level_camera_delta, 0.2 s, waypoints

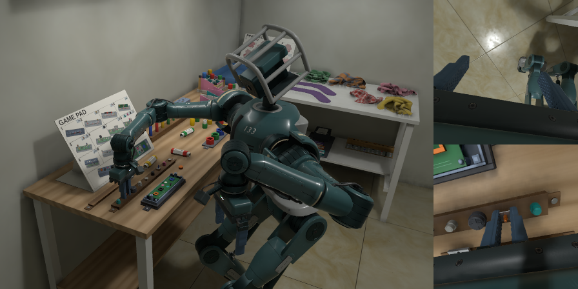R -299 812 1201, 0 100 0, -41 0 -91, 15. L 57 601 740, 0 100 0, -37 0 93, 110. Base. Camera 838, 2 44 90, 100 -5 0

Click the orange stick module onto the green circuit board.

R502484500500500500485 L500500500 B500500500
